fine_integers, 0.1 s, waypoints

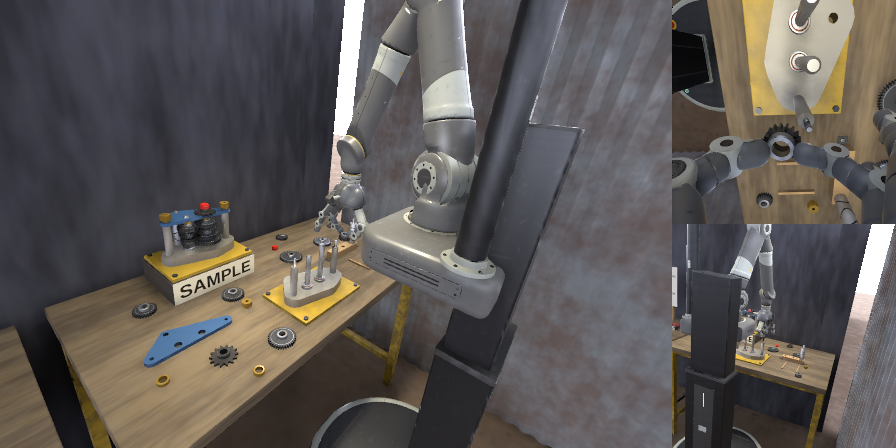R 362 -71 194, 1 -1 -100, 100 -6 1, 20, tips 0 -25 158, 30 95 176, 0 19 160, -30 95 176. Base. Camera -159 665 589, 56 -74 -37, -77 -63 9
36233,-7101,19397,22794,21447,-19,1990,0,-2470,15805,3034,9513,17639,0,1850,15950,-3034,9502,17645,0,0,0

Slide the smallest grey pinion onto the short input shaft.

37560,-1591,20726,22984,21390,2,490,0,-1300,15168,3034,9499,17649,0,162,14988,-3034,9445,17678,-2,0,-4
